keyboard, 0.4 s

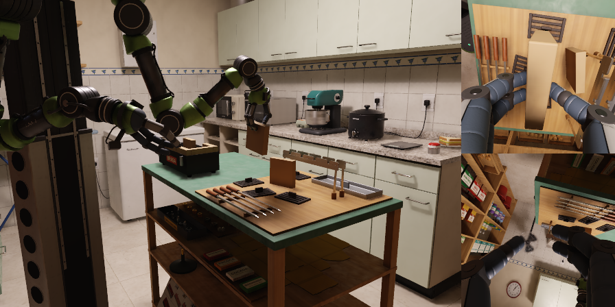R -151 152 856, 75 60 29, -56 34 75, 34, tips 0 -26 146, 12 25 147, -12 25 147. L 104 176 1375, -5 100 1, 84 3 53, 19, tips 0 18 144, 12 -18 146, -12 -18 146. Base. Camera 440, 0 20 98, 100 2 0

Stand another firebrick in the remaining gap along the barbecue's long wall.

R> a1 r1 L> a1 r1 x15 B -44 26 -0.1
